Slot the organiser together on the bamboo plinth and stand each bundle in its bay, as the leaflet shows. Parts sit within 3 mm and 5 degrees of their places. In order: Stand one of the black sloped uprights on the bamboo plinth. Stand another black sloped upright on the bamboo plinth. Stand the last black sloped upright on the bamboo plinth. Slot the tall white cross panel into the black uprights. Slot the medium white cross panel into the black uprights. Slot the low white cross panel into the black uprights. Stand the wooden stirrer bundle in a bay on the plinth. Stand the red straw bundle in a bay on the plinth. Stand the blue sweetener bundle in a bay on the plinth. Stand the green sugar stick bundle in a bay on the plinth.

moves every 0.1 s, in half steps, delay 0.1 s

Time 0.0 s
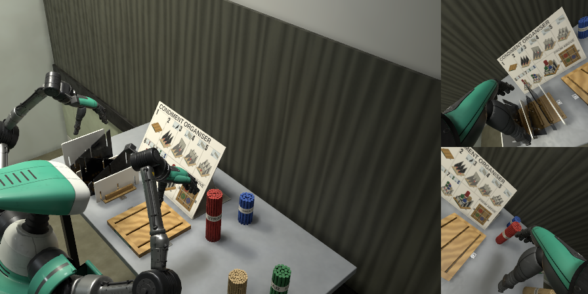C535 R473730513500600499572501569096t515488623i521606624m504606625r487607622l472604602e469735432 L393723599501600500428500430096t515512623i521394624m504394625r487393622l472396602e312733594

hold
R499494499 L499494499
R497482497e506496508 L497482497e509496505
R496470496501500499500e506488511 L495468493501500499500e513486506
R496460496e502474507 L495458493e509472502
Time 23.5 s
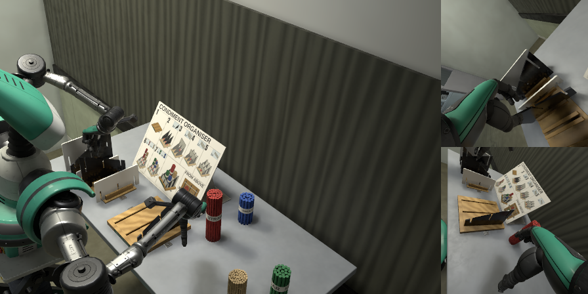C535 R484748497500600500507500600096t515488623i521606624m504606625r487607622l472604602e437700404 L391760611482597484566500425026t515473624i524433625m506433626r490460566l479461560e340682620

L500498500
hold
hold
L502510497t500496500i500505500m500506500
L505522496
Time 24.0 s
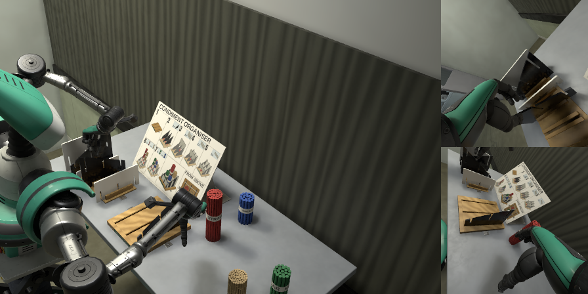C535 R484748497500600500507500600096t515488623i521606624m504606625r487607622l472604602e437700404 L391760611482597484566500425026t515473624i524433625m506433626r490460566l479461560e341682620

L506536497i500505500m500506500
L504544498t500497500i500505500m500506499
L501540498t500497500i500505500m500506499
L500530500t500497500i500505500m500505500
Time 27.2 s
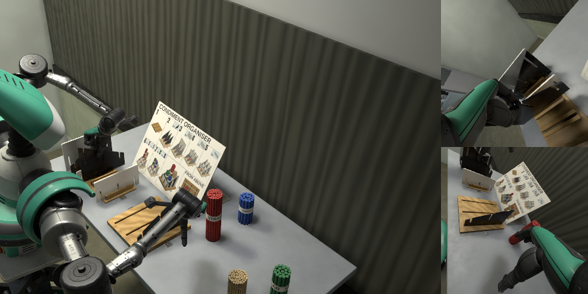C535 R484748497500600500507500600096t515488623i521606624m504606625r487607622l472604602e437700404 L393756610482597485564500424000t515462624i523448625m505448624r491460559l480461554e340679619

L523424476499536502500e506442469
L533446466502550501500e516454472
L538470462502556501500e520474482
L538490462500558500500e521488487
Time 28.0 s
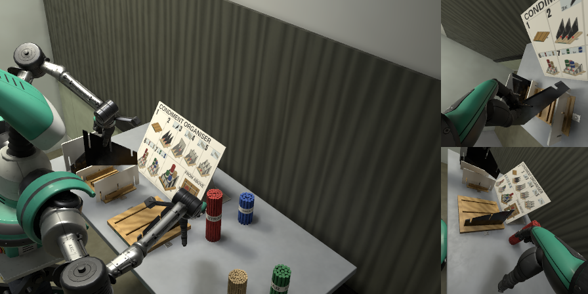C535 R484748497500600500507500600096t515488623i521606624m504606625r487607622l472604602e437700404 L407740596475597502496501400000t515462624i523448625m505448624r491460559l480461554e347668611

L536498461499560497500
L536498461499560497500e500494496
L535498463498558499500e500494496
L535498463500558500500e500510507
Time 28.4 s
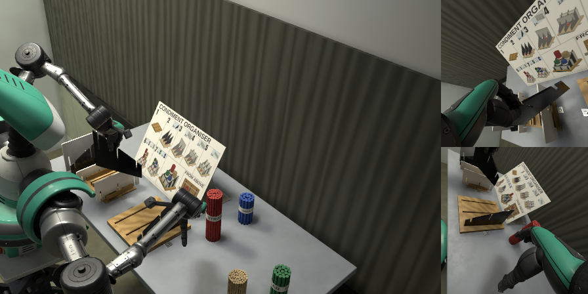C535 R484748497500600500507500600096t515488623i521606624m504606625r487607622l472604602e437700404 L415740588479597513453501412000t515462624i523448625m505448624r491460559l480461554e348667610

L538500462498558499500
L537500464498558499500
L535498463499560497500
L535500463498560499500
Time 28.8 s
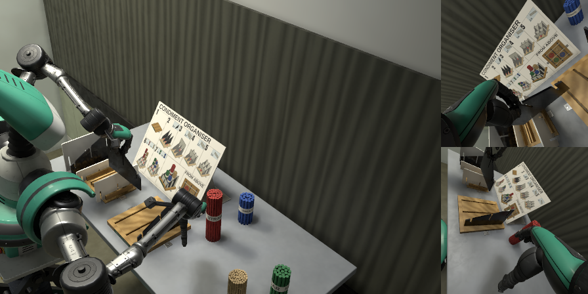C535 R484748497500600500507500600096t515488623i521606624m504606625r487607622l472604602e437700404 L423740580486597521420501441000t515462624i523448625m505448624r491460559l480461554e348670612

L535500463498558499500e491510511
L537498464498558499500e491510511
L537498464498560499500e497516510
L536500466497558498500e498520511
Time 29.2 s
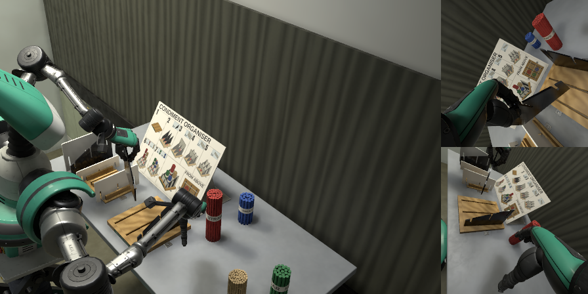C535 R484748497500600500507500600096t515488623i521606624m504606625r487607622l472604602e437700404 L431740572497597525402502481000t515462624i523448625m505448624r491460559l480461554e348673614

L534500464497558498500
L534498464497560498500
L536498466498560499500
L538500467498558499500
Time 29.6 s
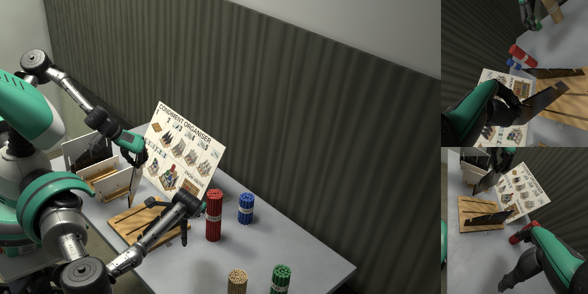C535 R484748497500600500507500600096t515488623i521606624m504606625r487607622l472604602e437700404 L439740564508597524403502526000t515462624i523448625m505448624r491460559l480461554e349677616

L538506467496558500500e523524504
L537518468496558500500
L532544472498550499500
L525570477498540499500
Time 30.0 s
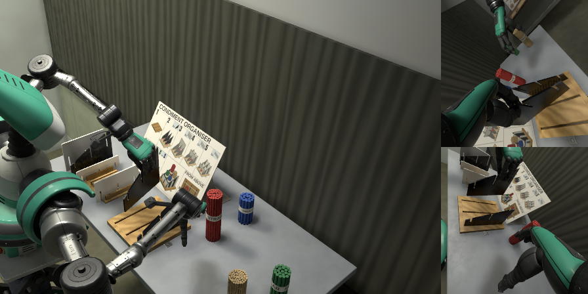C535 R484748497500600500507500600096t515488623i521606624m504606625r487607622l472604602e437700404 L448743556518597518423502564000t515462624i523448625m505448624r491460559l480461554e357684617

L515584486497526501500e530546504
L506584494497512501500
L500564500
L499540502
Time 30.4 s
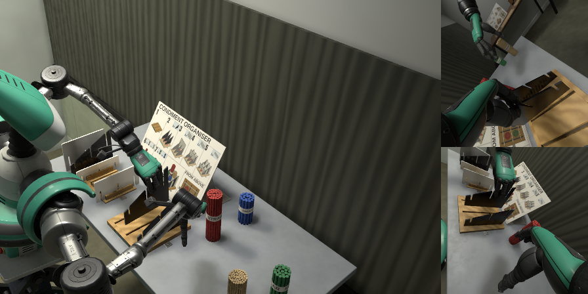C535 R484748497500600500507500600096t515488623i521606624m504606625r487607622l472604602e437701404 L451760553520597514435503576000t515462624i523448625m505448624r491460559l480461554e362693617

L500522500
L500510500
hold
hold
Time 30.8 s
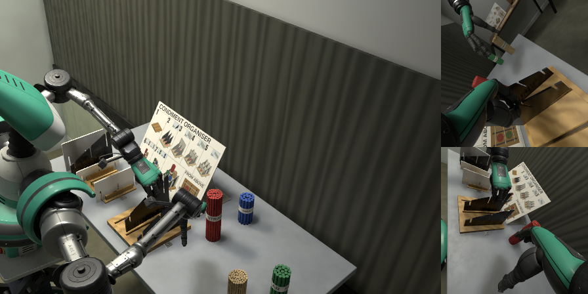C535 R484748497500600500507500600096t515488623i521606624m504606625r487607622l472604602e437701404 L451764553520597514434503575000t515462624i523448625m505448624r491460559l480461554e362695617

hold
hold
L498498499
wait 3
L503506499496504502500
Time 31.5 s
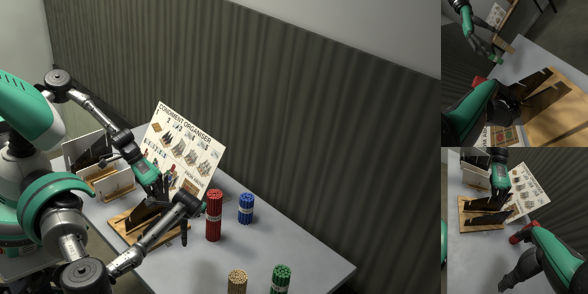C535 R484748497500600500507500600096t515488623i521606624m504606625r487607622l472604602e437701404 L451764553520597513434503575000t515462624i523448625m505448624r491460559l480461554e362695617

L505512499492508507500
L505516499493508505500
L503514499e505510499
L502510501e504500498
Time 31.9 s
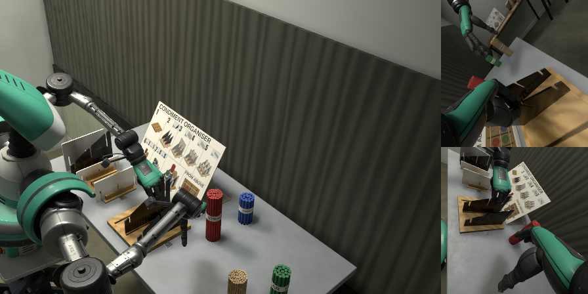C535 R484748497500600500507500600096t515488623i521606624m504606625r487607622l472604602e437701404 L451768553518598508438504578000t515462624i523448625m505448624r491460559l480461554e363698617

L503504502
L502506501501500498500
L497508498502500497500
L494510494502500497500
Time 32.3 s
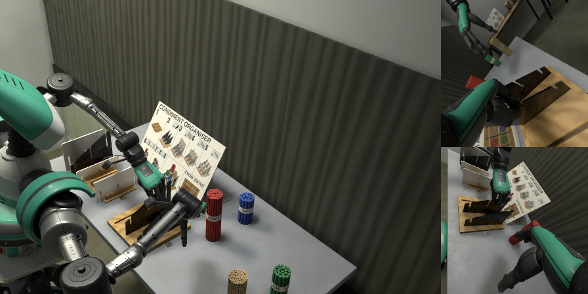C535 R484748497500600500507500600096t515488623i521606624m504606625r487607622l472604602e437700404 L452769553519598509438505578000t515462624i523448625m505448624r491460559l480461554e364698617

L494508494502500497500
L495506497
L498500499501500498500
hold
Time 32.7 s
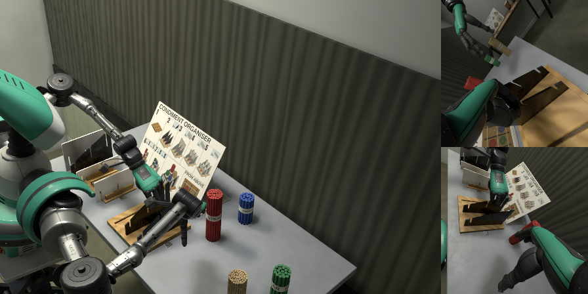C535 R484748497500600500507500600096t515488623i521606624m504606625r487607622l472604602e437700404 L451771552521597510438505578000t515462624i523448625m505448624r491460559l480461554e364698617

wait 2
Lt498509500i500496501m500495500l499501501
Lt499508500
Lt499508499i500496501m501495500
L500500500t499506500i500496501m500496501
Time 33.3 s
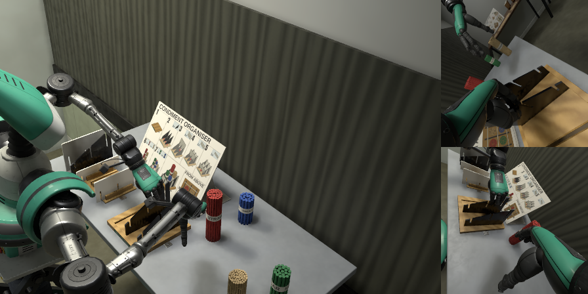C535 R484748497500600500507500600096t515488623i521606624m504606625r487607622l472604602e437700404 L451771552521597510438505578009t514468623i523445626m505444624r491460559l479462555e364698617

Lt499501501i499495501m499498501l501500500
Lt500499501i499496500
Li499497500
hold
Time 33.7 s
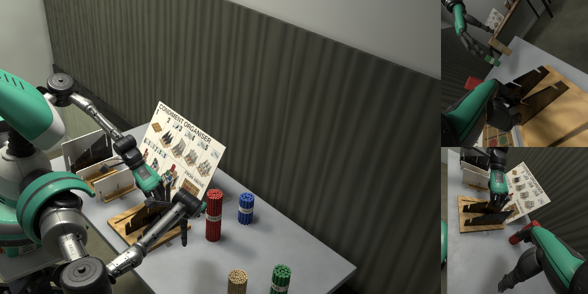C535 R484748497500600500507500600096t515488623i521606624m504606625r487607622l472604602e437700404 L451771552521597510438505578015t514470624i522440627m505441625r491460559l479462555e364698617

Li499502499
hold
hold
Lm499500500
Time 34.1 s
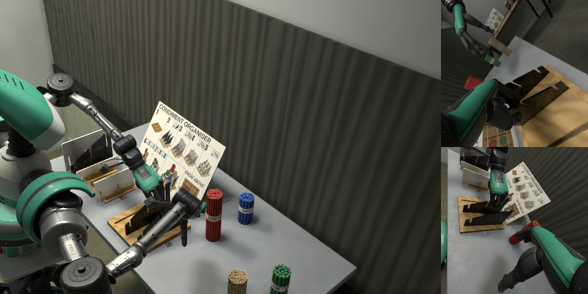C535 R484748497500600500507500600096t515488623i521606624m504606625r487607622l472604602e437700404 L451771552521597510438505578013t514470624i521441626m505441625r491460559l479462555e364698617

L500490500t501503500i503492499m502492500r500500504l500499503
L500476500t501504500m502491500
L495452504i503492500l500500503
L489426512502500501500r499500502e475462504
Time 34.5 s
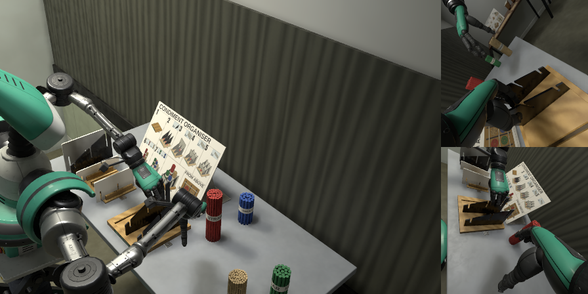C535 R484748497500600500507500600096t515488623i521606624m504606625r487607622l472604602e437700404 L451767552521597510438505578023t515472624i523435625m506434625r491460562l479461557e362696618

L475418527r499500502l500500502
L458430545
L444454565r500500502
L434482577499498502500r500500502l500499501e402512526
